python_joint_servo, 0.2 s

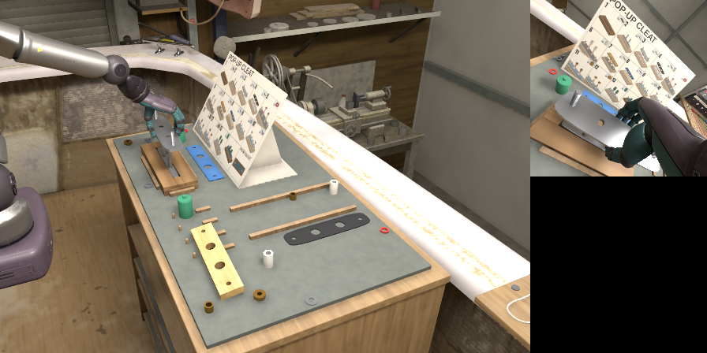R joints -86 42 -62 99 27 28 22, 504 312 144, 1 0 -100, 100 -1 1, 50, tips 14 14 125, 21 79 126, 4 79 126, -13 80 122, -28 74 109. Torso joints 706. Base. Camera 223 -1011 792, 35 78 -52, 91 -41 0
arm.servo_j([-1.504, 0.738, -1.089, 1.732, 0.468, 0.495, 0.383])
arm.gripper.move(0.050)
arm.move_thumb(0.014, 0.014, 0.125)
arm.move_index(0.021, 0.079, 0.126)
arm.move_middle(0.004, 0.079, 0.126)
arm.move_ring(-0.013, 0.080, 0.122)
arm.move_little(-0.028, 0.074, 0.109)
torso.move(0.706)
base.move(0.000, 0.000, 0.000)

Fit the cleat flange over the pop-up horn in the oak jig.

arm.servo_j([-1.506, 0.735, -1.090, 1.738, 0.468, 0.489, 0.383])
arm.gripper.move(0.035)
arm.move_thumb(0.016, 0.050, 0.115)
arm.move_index(0.021, 0.058, 0.121)
arm.move_middle(0.005, 0.066, 0.122)
arm.move_ring(-0.012, 0.074, 0.121)
arm.move_little(-0.027, 0.074, 0.109)
